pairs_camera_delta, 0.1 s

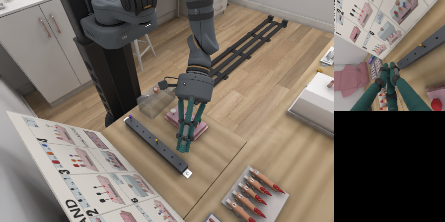R 45 101 532, -19 98 -1, -76 -14 63, 7. Base. Camera 577, -4 -63 -78

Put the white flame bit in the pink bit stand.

position x=+11 y=-38 z=+17 rotation rx=+0.0 ry=+0.2 rz=-0.5 grip=-7
